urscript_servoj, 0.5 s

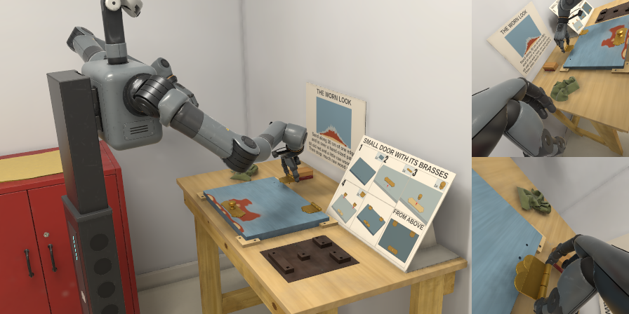R joints 37 38 -45 85 67 -51 -44, 636 -108 72, 22 -4 -97, 26 96 2, 35, tips 16 12 123, 27 81 125, 6 45 64, -14 42 57. L joints 56 118 -89 109 -28 43 102, 429 392 246, -6 -5 -100, -69 73 0, 41, tips 17 -18 123, 26 -75 125, 6 -75 125, -15 -75 121. Torso joints 774. Camera -452 -1630 803, 46 83 -33, 86 -50 -5
servoj([0.6544, 0.6592, -0.7873, 1.4798, 1.1764, -0.8845, -0.7688]) # right
rq_move(163) # right
set_thumb([0.016, 0.012, 0.123]) # right
set_index([0.027, 0.081, 0.125]) # right
set_middle([0.006, 0.045, 0.064]) # right
set_ring([-0.014, 0.042, 0.057]) # right
servoj([0.9725, 2.0548, -1.5469, 1.8952, -0.4906, 0.7419, 1.7785]) # left
rq_move(147) # left
set_thumb([0.017, -0.018, 0.123]) # left
set_index([0.026, -0.075, 0.125]) # left
set_middle([0.006, -0.075, 0.125]) # left
set_ring([-0.015, -0.075, 0.121]) # left
set_torso([0.774])

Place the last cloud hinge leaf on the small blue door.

servoj([0.7397, 0.5328, -0.8319, 1.3582, 1.1211, -0.8687, -0.7259]) # right
rq_move(203) # right
set_thumb([0.021, 0.039, 0.118]) # right
set_index([0.025, 0.054, 0.119]) # right
set_ring([-0.013, 0.042, 0.057]) # right
servoj([0.9726, 2.0557, -1.5467, 1.8971, -0.4906, 0.7414, 1.7792]) # left
rq_move(148) # left
